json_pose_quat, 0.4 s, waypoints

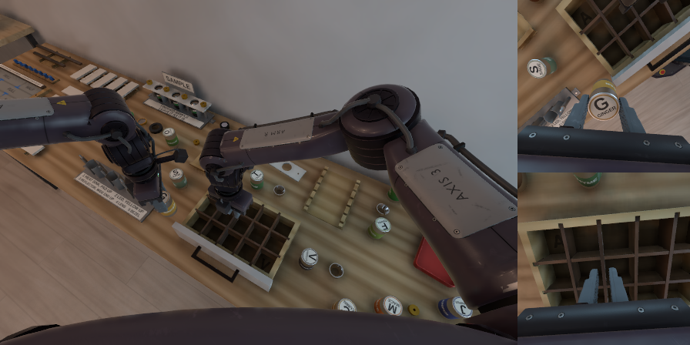R 447 75 88, 1 0 -100, -50 -87 0, 16. L 437 254 184, -1 0 -100, -97 -26 1, 45. Base. Head 0 55. Camera 129 3 747, 57 0 -82, 0 -100 0
{"right": {"position": [0.447, 0.075, 0.088], "rotation": [0.001, 0.966, -0.259, 0.004], "gripper": 0.016}, "left": {"position": [0.437, 0.254, 0.184], "rotation": [0.001, 0.793, -0.609, -0.003], "gripper": 0.045}, "base": [0.000, 0.000, 0.000], "head": [-0.003, 0.958]}

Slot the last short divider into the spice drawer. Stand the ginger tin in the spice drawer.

{"right": {"position": [0.442, 0.006, 0.131], "rotation": [0.003, 0.976, -0.219, 0.003], "gripper": 0.062}, "left": {"position": [0.454, 0.216, 0.185], "gripper": 0.035}, "base": [0.000, 0.000, 0.001], "head": [-0.004, 0.956]}
